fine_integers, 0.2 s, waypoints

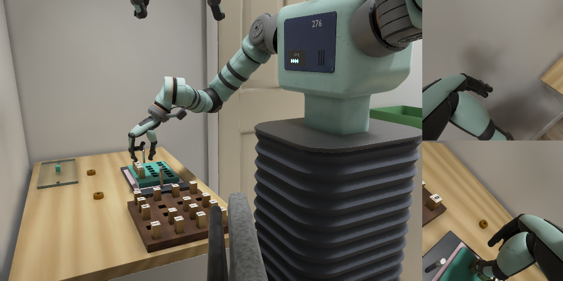R 463 -199 77, 0 0 -100, 100 -4 0, 16, tips 13 19 104, 13 60 105, 5 36 62. L 499 267 401, 0 0 -100, -100 0 0, 81, tips 13 10 103, 18 -89 104, 3 -90 105. Base. Camera 638 671 350, -39 -89 -25, -92 40 -1
46325,-19937,7655,22648,21739,23,1597,1307,1931,10437,1272,5960,10540,518,3615,6205,49880,26652,40129,22215,-22212,23,8060,1269,1031,10332,1783,-8903,10426,342,-8953,10525,0,0,0

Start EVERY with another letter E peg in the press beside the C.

46049,-14752,7243,22631,21764,21,1588,1323,1938,10438,1255,5883,10538,514,3621,6164,49865,26663,40132,22213,-22218,35,8060,1269,1031,10332,1783,-8903,10426,342,-8953,10525,17,1,0
